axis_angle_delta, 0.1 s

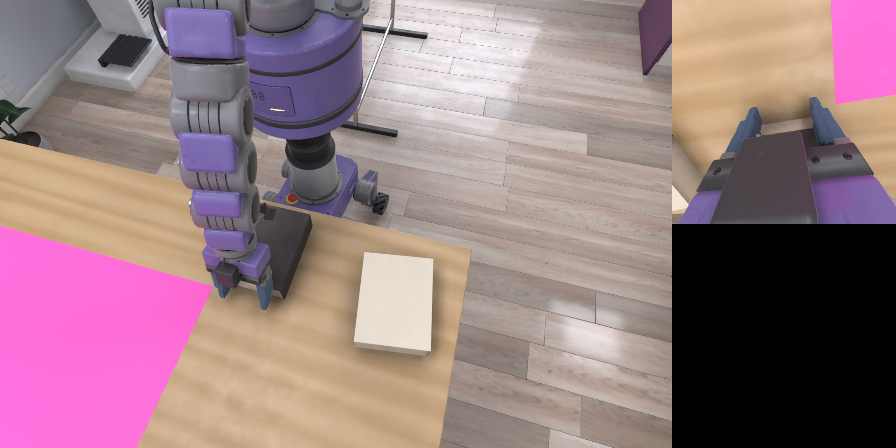R 600 194 30, 28 3 -96, 11 -99 0, 70. Base. Camera 763 486 725, -44 -25 -86, -39 92 -6

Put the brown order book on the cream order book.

position: -4.4 -0.2 -0.4; rotation: 0.52 0.50 0.70 0.4
base: 0.0 0.0 0.0
